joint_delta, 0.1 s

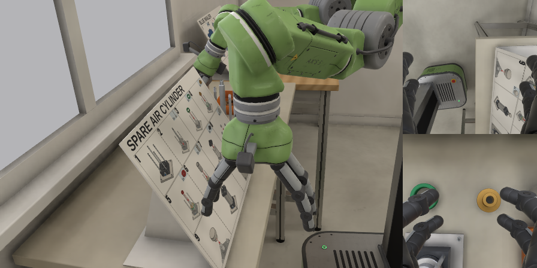R joints -23 -14 59 52 141 81 -83, 591 -49 923, 53 -6 -85, -8 -100 1, 69, tips 19 -43 144, 18 43 145, -18 43 145, -18 -43 145. L joints 55 15 40 54 126 141 -119, 371 610 983, 0 0 -100, 98 -18 0, 126, tips 18 74 147, 18 -74 147, -18 -74 147, -18 74 147. Torso joints 811. Base. Camera 357 1086 1339, 17 -88 -44, -99 -15 -8

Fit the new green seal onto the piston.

R477645415392535469507499t500500500i500500500m500500500r500500500 L501499501500499502499500 B500500500
